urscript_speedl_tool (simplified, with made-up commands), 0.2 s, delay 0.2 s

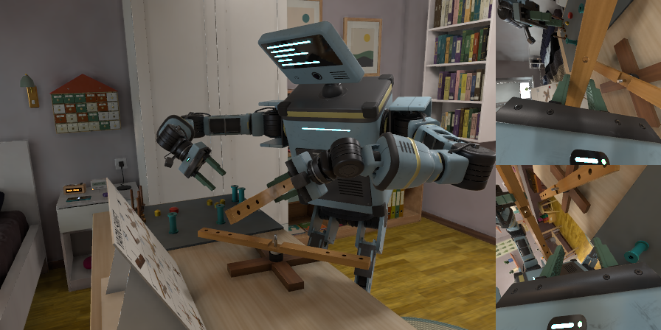R -108 295 1128, 72 61 -33, -55 79 26, 56. L 64 274 912, -74 49 46, 42 87 -25, 32. Base. Camera 482, -1 22 98, 100 3 0

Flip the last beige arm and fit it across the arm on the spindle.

right: speedl(in_tool([-0.046, 0.212, -0.143, -0.88, -0.37, -0.52]), a=5)
right: rq_move(126)
left: speedl(in_tool([-0.034, 0.050, 0.021, -0.66, -0.02, -0.04]), a=5)
left: rq_move(203)
set_base([0.000, 0.000, 0.00])
